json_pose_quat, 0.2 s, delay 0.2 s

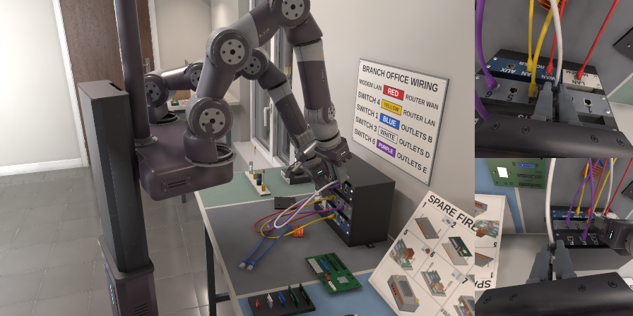R 426 -276 264, 41 0 -91, 0 100 0, 12. L 503 -131 132, 38 -11 -92, 26 96 0, 12. Base. Camera -321 -1008 735, 45 81 -38, 87 -50 -2
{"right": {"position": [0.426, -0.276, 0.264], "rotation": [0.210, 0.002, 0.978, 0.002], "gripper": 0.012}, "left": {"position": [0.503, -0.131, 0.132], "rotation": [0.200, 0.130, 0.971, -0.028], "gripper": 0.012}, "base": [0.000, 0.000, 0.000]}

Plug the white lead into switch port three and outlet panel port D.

{"right": {"position": [0.425, -0.276, 0.264], "gripper": 0.000}, "left": {"position": [0.508, -0.132, 0.133], "gripper": 0.000}}
